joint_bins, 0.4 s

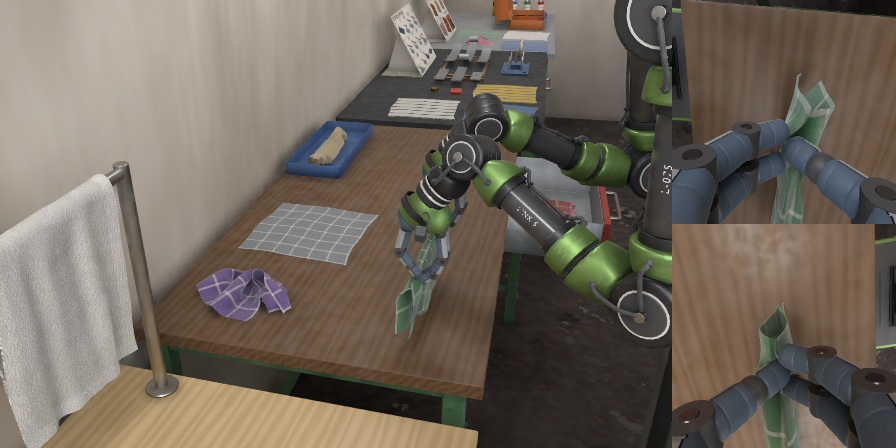R joints -21 -17 133 -16 -79 -157, 388 -136 987, 0 1 -100, -100 7 0, 0, tips 0 -5 145, 12 5 146, -12 5 147. L joints -32 -12 129 -20 -81 -152, 392 73 987, 1 0 -100, 100 -1 0, 0, tips 0 9 145, 12 -5 146, -12 -5 146. Torso joints 724. Base. Camera 234 1067 1585, 27 -85 -45, -96 -29 -3

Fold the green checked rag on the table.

128 128 132 128 125 127 0 128 128 128 128 128 128 128 128 128 125 128 131 126 124 129 0 128 128 128 128 128 128 128 128 128 128 128 128 128
